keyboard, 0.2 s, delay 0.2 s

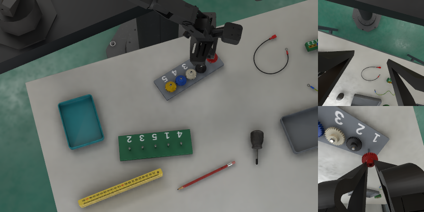R 135 1352 641, 36 93 -8, 23 0 97, 13. L 205 1245 799, -1 100 5, 93 -1 38, 66. Camera 1416, -1 94 34, 100 1 0

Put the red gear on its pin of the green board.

R> r1 s1 x10
